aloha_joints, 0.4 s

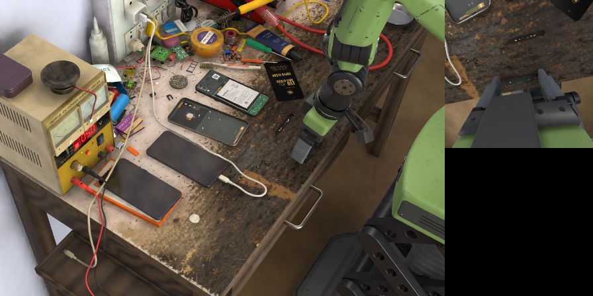R joints -26 48 -14 137 -7 -14 19, 325 76 784, 18 -1 -98, -5 -100 0, 80. Torso joints 194. Camera 51 882 1759, 33 -54 -77, -83 -56 4
[-0.458, 0.839, -0.244, 2.390, -0.123, -0.241, 0.340, 0.85, 0.194]

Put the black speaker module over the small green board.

[-0.459, 0.871, -0.240, 2.377, -0.122, -0.258, 0.355, 0.67, 0.194]
